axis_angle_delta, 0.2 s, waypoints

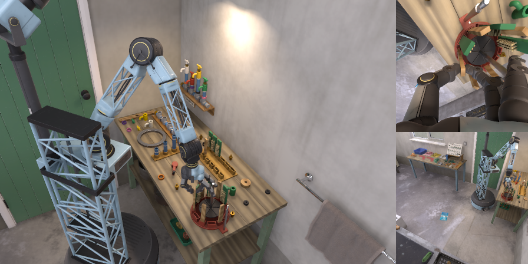R 134 -513 182, 4 -9 -99, 38 -92 10, 3, tips 0 -14 175, 30 108 170, 0 13 177, -30 95 176. Base. Camera -801 -874 1291, 75 29 -59, 39 -92 5

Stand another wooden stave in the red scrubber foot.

position: 0.0 0.0 -0.6; rotation: -0.57 0.10 0.81 0.1; gripper: 0.0; thumb: 0.0 2.5 -1.4; index: 0.0 0.0 0.0; middle: 0.0 -4.1 -2.5; ring: 0.0 0.0 0.0
base: 0.0 0.0 0.0
